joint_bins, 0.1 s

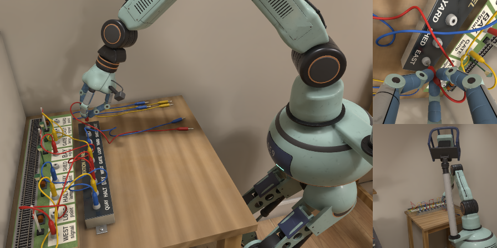R joints 18 26 97 29 22 -42, 584 -161 83, 46 -1 -89, 89 1 46, 6, tips 0 -11 145, 10 5 146, -10 5 146. Torso joints 193. Base. Camera 557 744 612, -24 -80 -55, -96 29 0

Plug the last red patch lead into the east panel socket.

128 129 128 128 128 127 0 128 128 128 128 128 128 128 128 128 128 128 128 128
